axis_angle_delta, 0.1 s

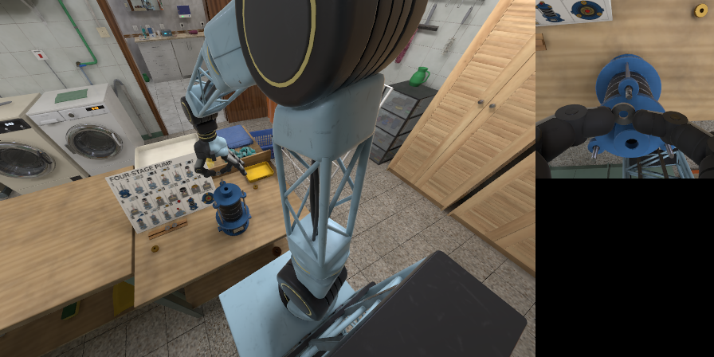R 554 70 1107, 0 0 -100, -19 -98 0, 16, tips 0 -22 158, 30 106 171, 0 17 160, -30 100 173. Base. Camera 8 162 1631, 58 -35 -73, -51 -86 0

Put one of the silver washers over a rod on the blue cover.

position: -0.1 -0.5 -0.6; rotation: -0.94 0.33 -0.11 0.5; gripper: 0.1; thumb: 0.0 0.3 -0.1; index: 0.0 0.6 -0.4; middle: 0.0 -0.4 -0.2; ring: 0.0 0.1 0.0
base: 0.0 0.0 0.0
